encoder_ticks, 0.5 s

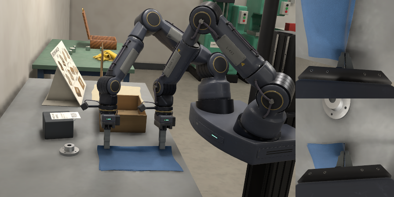R joints -2 59 5 84 -22 37 33, 546 -89 823, 4 20 -98, -20 -96 -21, 2. L joints -46 63 -4 105 -34 39 63, 343 -39 825, 5 21 -98, -20 -96 -21, 2. Torso joints 547. Base. Camera 907 1130 1392, -37 -88 -28, -93 36 8
2024,2719,2105,3007,1801,2468,2426,2,1521,2762,2000,3239,1656,2493,2770,2,547,0,0,2048

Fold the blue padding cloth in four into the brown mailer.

2030,2709,2105,3013,1804,2470,2424,40,1521,2762,2011,3227,1663,2506,2761,40,547,0,0,2048
